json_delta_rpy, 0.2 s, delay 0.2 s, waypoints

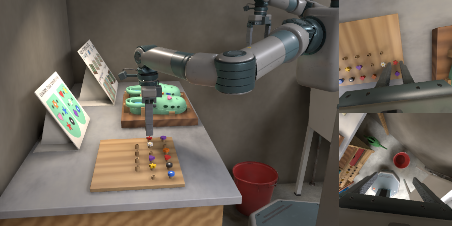R 507 -124 248, 0 0 -100, 0 -100 0, 128. L 300 698 58, 0 0 -100, 86 -51 0, 30. Base. Camera -581 1276 501, 75 -57 -34, -60 -80 0

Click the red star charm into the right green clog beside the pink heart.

{"right": {"position": {"x": -0.6, "y": -0.4, "z": 0.4}, "rotation": {"roll": 0.1, "pitch": -0.1, "yaw": 0.0}}, "left": {"position": {"x": -0.9, "y": -0.1, "z": -18.7}}, "base": {"forward": -0.1, "left": 0.2, "turn_left": 0.0}}
